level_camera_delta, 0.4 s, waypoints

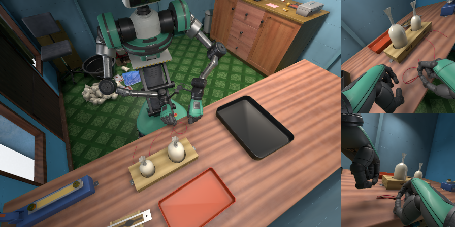R -12 779 500, 45 67 -59, -17 -58 -80, 0, tips 17 39 106, 19 51 108, 7 45 63, -10 43 56, -22 42 51. L 65 748 519, -23 97 5, -5 -6 100, 4, tips 17 -33 106, 18 -61 108, 7 -43 74, -10 -40 66, -21 -39 60. Base. Camera 796, -4 80 60, 100 5 0

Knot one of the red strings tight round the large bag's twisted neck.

R500500500t501508495i502492494m500500501r500500500l500500500 L478530485530492489501t500500500i500500500m500500500r500500500l500500499 B500500500
